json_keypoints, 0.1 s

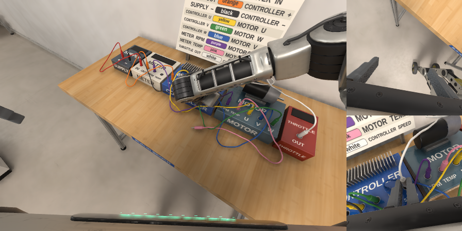R 508 -140 89, 55 -58 -59, -73 -68 0, 11. L 294 429 215, 20 -3 -98, -15 -99 0, 110. Base. Head 2 54. Camera 113 3 484, 58 2 -81, 3 -100 0
{"right": {"points": [441.7, -70.1, 160.7, 519.1, -129.7, 89.3, 496.8, -150.7, 89.2]}, "left": {"points": [270.6, 432.9, 333.1, 284.5, 364.8, 215.6, 303.6, 493.4, 215.3]}, "base": [0.0, 0.0, 0.000], "head": [0.034, 0.950]}

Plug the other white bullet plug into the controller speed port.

{"right": {"points": [441.9, -70.1, 154.7, 515.4, -133.3, 83.3, 500.8, -147.0, 83.2]}, "left": {"points": [270.7, 432.9, 332.9, 284.6, 364.7, 215.5, 303.7, 493.3, 215.1]}}
